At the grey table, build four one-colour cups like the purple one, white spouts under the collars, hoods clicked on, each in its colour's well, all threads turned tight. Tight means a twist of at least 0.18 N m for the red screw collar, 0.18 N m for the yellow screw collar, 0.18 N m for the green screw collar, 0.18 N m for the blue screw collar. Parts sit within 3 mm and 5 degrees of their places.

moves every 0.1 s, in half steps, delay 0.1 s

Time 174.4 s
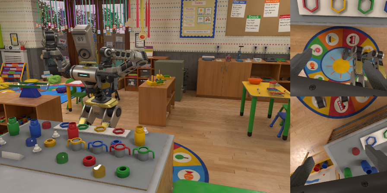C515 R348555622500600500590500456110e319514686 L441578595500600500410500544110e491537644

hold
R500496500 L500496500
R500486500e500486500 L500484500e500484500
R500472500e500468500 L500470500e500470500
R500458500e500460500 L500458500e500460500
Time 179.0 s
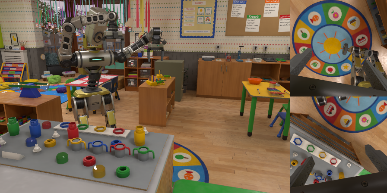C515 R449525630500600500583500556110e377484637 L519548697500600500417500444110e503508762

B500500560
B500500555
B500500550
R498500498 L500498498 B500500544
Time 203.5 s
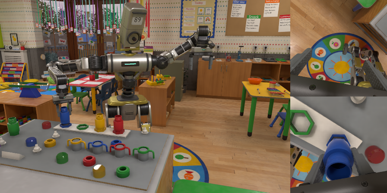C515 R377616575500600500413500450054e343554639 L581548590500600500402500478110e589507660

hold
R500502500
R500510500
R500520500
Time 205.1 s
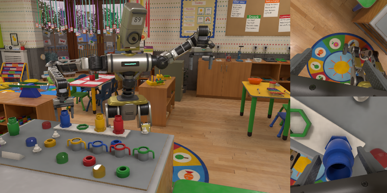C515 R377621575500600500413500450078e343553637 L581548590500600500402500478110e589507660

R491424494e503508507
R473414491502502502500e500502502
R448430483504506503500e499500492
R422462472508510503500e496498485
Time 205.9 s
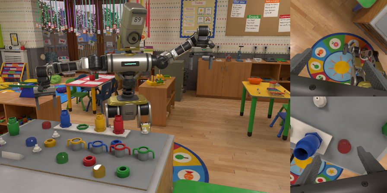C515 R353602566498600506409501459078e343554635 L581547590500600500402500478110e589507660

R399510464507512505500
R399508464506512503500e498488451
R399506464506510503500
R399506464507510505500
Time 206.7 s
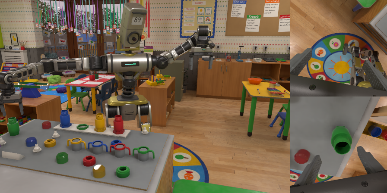C515 R313607552496598517403501474078e344545610 L581548590500600500402500478110e589507660

R494502497500500502500
R500500500
hold
hold
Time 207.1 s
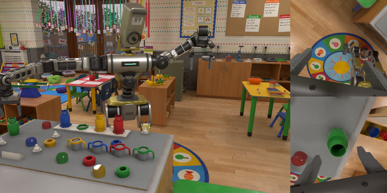C515 R312608551495598517403500475078e345545607 L581548590500600500402500478110e589507660

R500522500
R500544500
R500556500
R500556500
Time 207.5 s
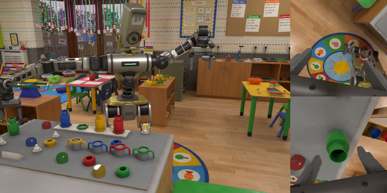C515 R312614551495598517403500475078e345545606 L581548590500600500402500478110e589507660

R500548500
R500536500
R500518500
R500504500
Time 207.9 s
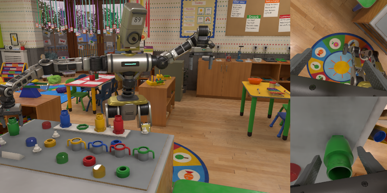C515 R312624552495598517403500475078e346546603 L581548590500600500402500478110e589507660

hold
R500500498500500500472
R500500500
hold
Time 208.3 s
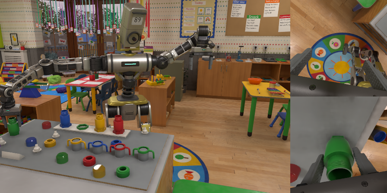C515 R312624551495598517403500475054e346546603 L581548590500600500402500478110e589507660

hold
R500494500
R506464501500500500495
R518436501500498498500
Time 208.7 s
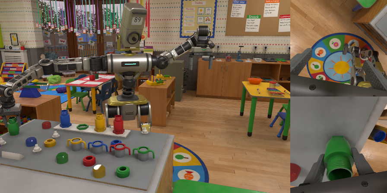C515 R312622552495598517403500475054e346546603 L580548590500600500402500478110e589507660

R547432508500496498500
R577442513500494500500
R593452516500492500500e493514552
R601462517502492500500e495516540
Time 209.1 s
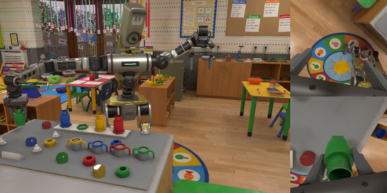C515 R325608554495599516404499471054e343546613 L581548590500600500402500478110e589507660

R604466518502492498500
R604466518502492498500
R606468520502492498500
R606468520500492498500
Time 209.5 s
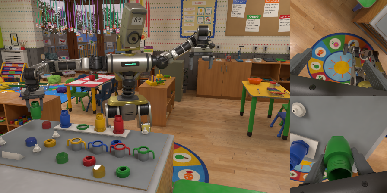C515 R347600558493598516406499465054e342548620 L581548590500600500402500478110e589507660

R604468518500492498500
R606468518502490498500
R606466518502490498500
R606466518502492498500
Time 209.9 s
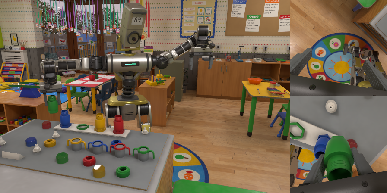C515 R370593562492599515409499458054e343547619 L581548590500600500402500478110e589507660

R607466516502492498500
R606470518502492498500
R602482518500492498500
R595500516500492498500
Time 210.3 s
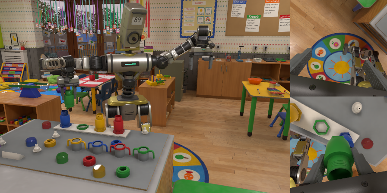C515 R393586566491599514412499453054e345543608 L581548590500600500402500478110e589507660

R567530512502494498500e518484456
R537556506e510492475
R516568503
R504572501
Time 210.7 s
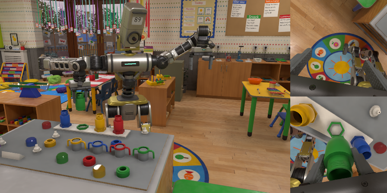C515 R405594568491598515413499450054e348540598 L581548590500600500402500478110e589507660

R500574500
R500572500
R500566500
R500556500
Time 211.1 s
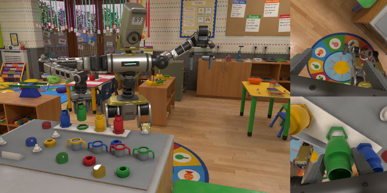C515 R405610568491598515413500450054e349543597 L581548590500600500402500478110e589507660

R500532500
R500510500
hold
hold
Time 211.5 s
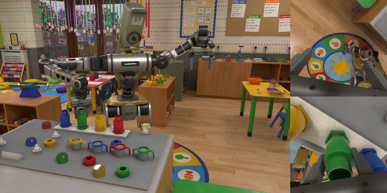C515 R405616568491598515413499450054e349544595 L581548590500600500402500478110e589507660

R500508500
R502516500
R502520500
R500518500
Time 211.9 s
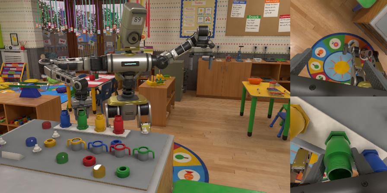C515 R405618568491598515413500450054e350544595 L581548590500600500402500478110e589507660

R500512500
hold
hold
hold
R500498500500498500524
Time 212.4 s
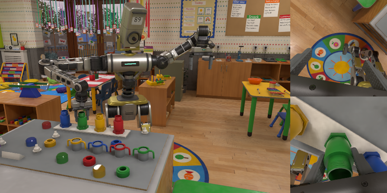C515 R405621568491598515413500450054e350545594 L581548590500600500402500478110e589507660

hold
R500500500
hold
R500484500
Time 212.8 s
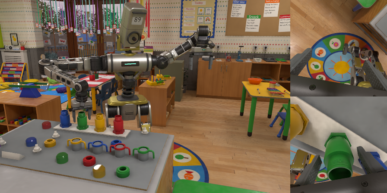C515 R405620568491598515414500449078e350545594 L581548590500600500402500478110e589507660

R500452500
R503438484
R505446456498502498500
R510470429495500495500e518482467 Le500502500
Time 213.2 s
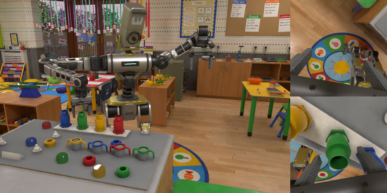C515 R405612567491599514414499449078e349544595 L581548590500600500402500478110e589507660

R511498411492500497500
R513514403492500497500
R513520399493500495500
R513522399493500495500
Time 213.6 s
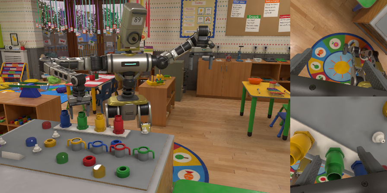C515 R408610549494599510414500450078e355541586 L581548590500600500402500478110e589507660

R513522399492500497500
R513520399490500496500e545500451
R513520399490500496500e549502452
R512518407490500496500e551508454
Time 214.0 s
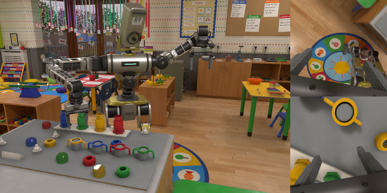C515 R411614526497600505414500450078e365541574 L581548590500600500402500478110e589507660

R509518422492500497500
R505512446
R504506476
R501502496498500500500
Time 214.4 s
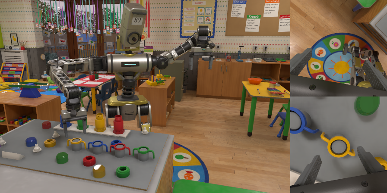C515 R413617509500600501414500450078e374543566 L581548590500600500402500478110e589507660

hold
hold
R500516500
R500532500
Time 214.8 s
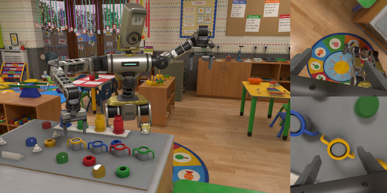C515 R414618509500600500414500450078e374543566 L581548590500600500402500478110e589507660

R500536502
R498530500
R498518500
hold
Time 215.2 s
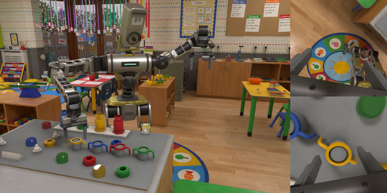C515 R413624509500600500414500450078e375546566 L581548590500600500402500478110e589507660

hold
R500498500500500500470
hold
hold
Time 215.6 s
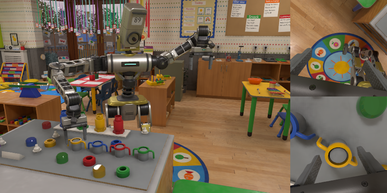C515 R413625509500600500414500450076e375547565 L581548590500600500402500478110e589507660

R500500500
R500494500
R500466500500500500496
R502434502
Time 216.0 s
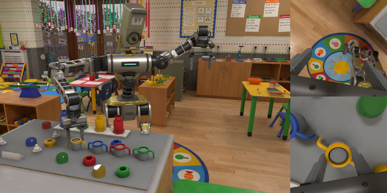C515 R413625509500600500414500450052e375546566 L581548590500600500402500478110e589507660

R504414511
R510410524
R521430552500498500500
R531458580
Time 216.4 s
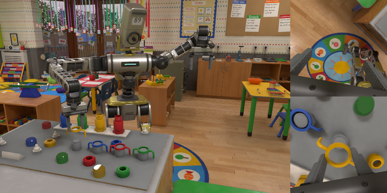C515 R414607511500600500414500450052e372540568 L581548590500600500402500478110e589507660

R535484593502496500500e471484527
R538502598
R540508600502496498500
R538508600
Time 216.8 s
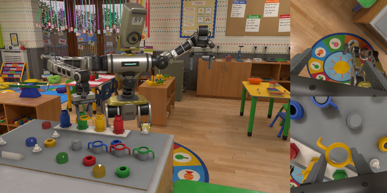C515 R422602531499600499415499448052e365536574 L581548590500600500402500478110e589507660

R538508598500498500500
R538510596502496500500
R533514579
R524518559
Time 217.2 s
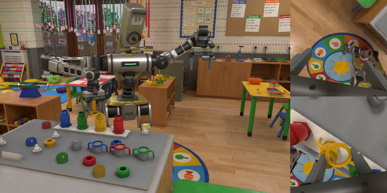C515 R430604553500600499416499445052e363538576 L581548590500600500402500478110e589507660

R513512533
R504504511500498500500
R500500500
hold
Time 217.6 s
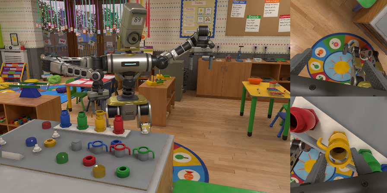C515 R433606561500600500417500445052e364538575 L581548590500600500402500478110e589507660

hold
hold
R500518498
R500536498e503504494
R500538500
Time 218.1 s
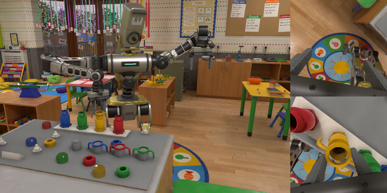C515 R433608561500600500417500444052e364539575 L581548590500600500402500478110e589507660

R500530500
R500518500
hold
hold
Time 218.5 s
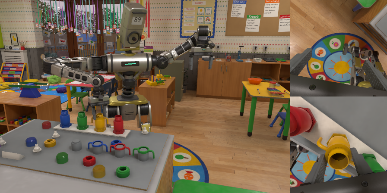C515 R433614561500600500417500444052e365540574 L581548590500600500402500478110e589507660

R500502500500500500526
hold
hold
hold
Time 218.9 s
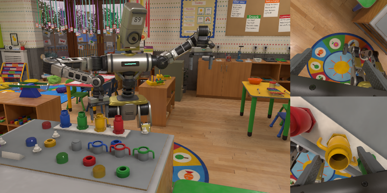C515 R433614560500600500417500445078e365541574 L581548590500600500402500478110e589507660

R500484498
R501458492
R503456470
R507482434500502500500
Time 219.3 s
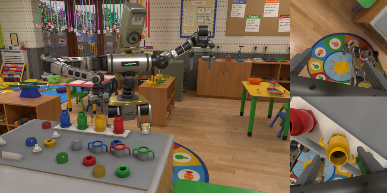C515 R433609559500600500417500444078e365539574 L581548590500600500402500478110e589507660

R511506411500504500500
R515514403
R512514405500502500500e545500465
R512512405
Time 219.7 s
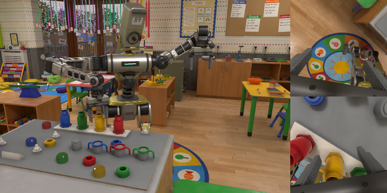C515 R436610540500600500416500446078e371539569 L581548590500600500402500478110e589507660

R513512403498504500500
R512514405
R512514405498502500500
R512514405498502500500
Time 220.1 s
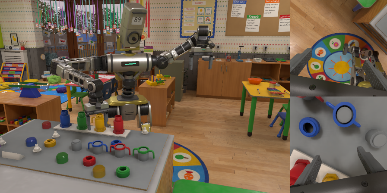C515 R439612519500600500415500448078e382540562 L581548590500600500402500478110e589507660

R510518417498502500500
R509526437500502500500
R504524462
R501512484
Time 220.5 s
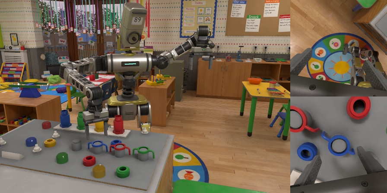C515 R441617502500600501414500449078e395545556 L581548590500600500402500478110e589507660

hold
R500500500
hold
R500510500
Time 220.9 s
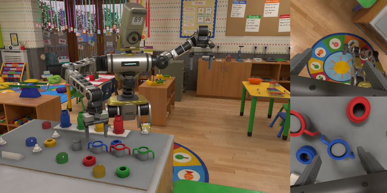C515 R441618501500600500414500449078e397546556 L581548590500600500402500478110e589507660

R500524500
R500534500
R500534500
R502524500
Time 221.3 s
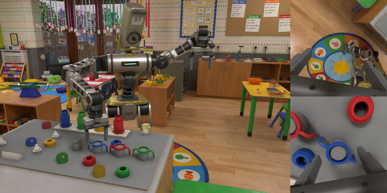C515 R441623501500600500414500449078e398548556 L581548590500600500402500478110e589507660

hold
hold
R500498500498502500470
hold
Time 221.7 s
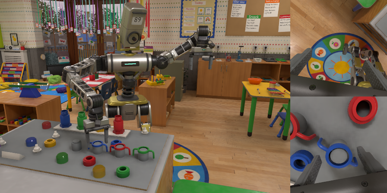C515 R442625501500600500414500449072e399550555 L581548590500600500402500478110e589507660

R500500500500500500500
hold
R500494502
R495466507500500500496
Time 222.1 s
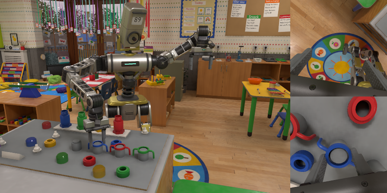C515 R442625501500600500413500450052e398550556 L581548590500600500402500478110e589507660

R487438514
R467438539e440456520 Le500500502
R446452564502498500500
R434462576
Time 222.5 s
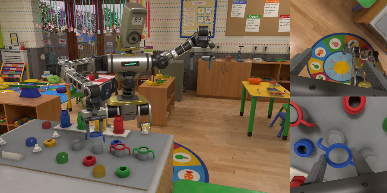C515 R436614508500600499414499450052e390543558 L581548590500600500402500478110e589507660

R432470580502498500500
R431474582502498500500
R431474582
R431472582502498500500
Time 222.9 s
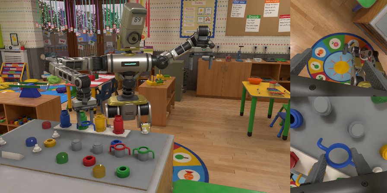C515 R421607525500600500414500448052e370539570 L581548590500600500402500478110e589507660

R431472582
R431474582500498500500
R429474581
R429472581502498500500
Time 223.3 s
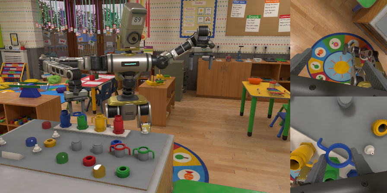C515 R406601543500600499415500447052e353540588 L581548590500600500402500478110e589507660

R431472582502496500500
R431474582
R431476582e481536610
R432484580502498502500e489544614
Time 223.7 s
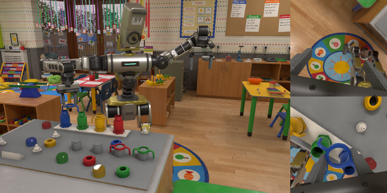C515 R391594560500600499416500446052e344545612 L581548590500600500402500478110e589507660

R435498574e500544608
R450524554502498500500
R470550533
R487560516
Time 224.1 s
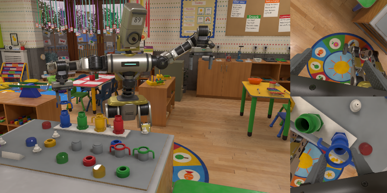C515 R379597574500600500417500445052e343554634 L580548590500600500402500478110e589507660

R495556505
R498534500e501504506
hold
R500500500
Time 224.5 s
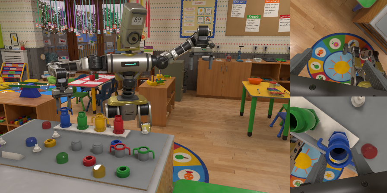C515 R378606575500600500417500444052e344554639 L581547590500600500402500478110e589507660

hold
R500502500
R500516500
R500532498
R500536498
